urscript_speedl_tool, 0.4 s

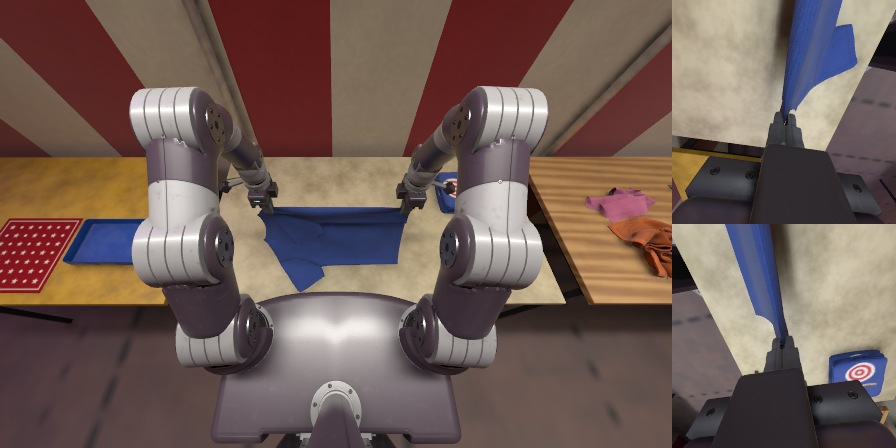R 221 664 431, 0 100 0, 1 0 100, 4. L -215 664 434, 0 100 -1, 1 -1 -100, 4. Base. Head 0 60. Camera 916, 0 87 49, 100 0 0

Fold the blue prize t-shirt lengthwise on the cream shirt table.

speedl(in_tool([0.000, -0.004, -0.002, 0.00, 0.00, 0.00]), a=5) # right
rq_move(253) # right
speedl(in_tool([0.000, 0.004, -0.002, 0.00, 0.00, 0.00]), a=5) # left
rq_move(255) # left
set_base([0.084, 0.000, 0.000])
set_head([0.00, 0.00])
